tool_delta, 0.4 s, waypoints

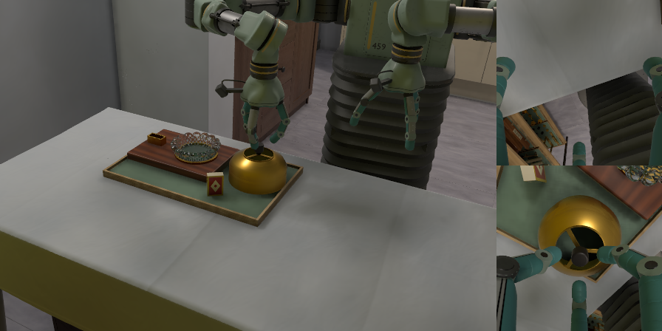R 47 535 1072, 0 100 0, 40 0 92, 45, tips 0 -31 146, 27 16 146, -26 15 146. L 330 476 1029, 0 100 0, -95 0 32, 142, tips 0 82 147, 71 -41 147, -71 -41 147. Base. Camera 1408, 2 49 87, 100 -4 0

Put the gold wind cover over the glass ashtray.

R500499523500500501468t500516500i486492500m514492500 L500501500500500500500
